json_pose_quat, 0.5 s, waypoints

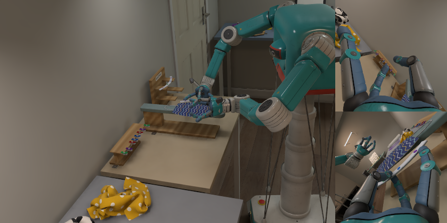R 505 -79 123, 21 98 0, -1 0 -100, 0, tips 0 -5 122, 76 0 121, 0 6 122, -76 0 122. L 520 267 256, 98 17 1, 0 -1 100, 18, tips 0 16 123, 94 0 111, 0 -16 123, -94 0 111. Base. Camera 423 1611 988, 13 -87 -48, -99 -9 -10
{"right": {"position": [0.505, -0.079, 0.123], "rotation": [0.703, -0.704, 0.077, -0.069], "gripper": 0.000, "thumb": [0.000, -0.005, 0.122], "index": [0.076, 0.000, 0.121], "middle": [0.000, 0.006, 0.122], "ring": [-0.076, 0.000, 0.122]}, "left": {"position": [0.520, 0.267, 0.256], "rotation": [0.454, 0.455, 0.538, 0.545], "gripper": 0.018, "thumb": [0.000, 0.016, 0.123], "index": [0.094, 0.000, 0.111], "middle": [0.000, -0.016, 0.123], "ring": [-0.094, 0.000, 0.111]}, "base": [0.000, 0.000, 0.000]}

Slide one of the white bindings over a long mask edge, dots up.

{"right": {"position": [0.505, -0.076, 0.124], "rotation": [0.704, -0.704, 0.074, -0.066], "thumb": [0.000, 0.018, 0.104], "index": [0.075, 0.000, 0.121], "middle": [0.000, -0.025, 0.094]}, "left": {"gripper": 0.019, "index": [0.097, 0.000, 0.108], "middle": [0.000, -0.016, 0.124], "ring": [-0.097, 0.000, 0.108]}}
